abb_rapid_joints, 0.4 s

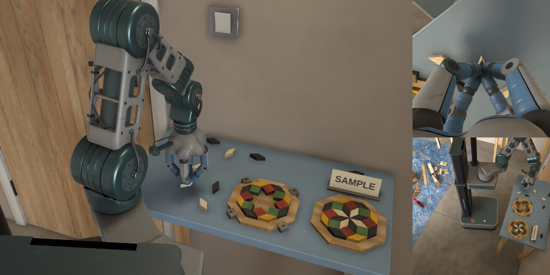R joints -29 53 14 135 0 31 -23, 458 -34 854, 0 0 -100, 100 -3 0, 5, tips 0 -12 157, 13 0 158, 0 13 158, -13 0 157. Torso joints 583. Base. Camera -432 -164 1626, 81 7 -58, 8 -100 -1
MoveAbsJ [-29.0,53.4,13.5,134.9,0.0,31.4,-22.6], vmax, fine, tool0;
g_MoveTo 5.4;
Set_thumb [0.0,-11.9,157.4];
Set_index [12.7,0.0,157.6];
Set_middle [0.0,12.5,157.6];
Set_ring [-12.6,0.0,157.3];
Set_torso [582.7];
Set_base [0.0,0.0,0.0];

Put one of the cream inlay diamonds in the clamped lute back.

MoveAbsJ [-19.8,56.2,10.1,136.0,-0.1,33.6,-37.3], vmax, fine, tool0;
g_MoveTo 0.0;
Set_thumb [0.0,0.6,150.9];
Set_index [-6.9,0.0,146.2];
Set_middle [0.0,-7.0,146.1];
Set_ring [6.4,0.0,146.3];
Set_base [0.1,0.0,0.0];
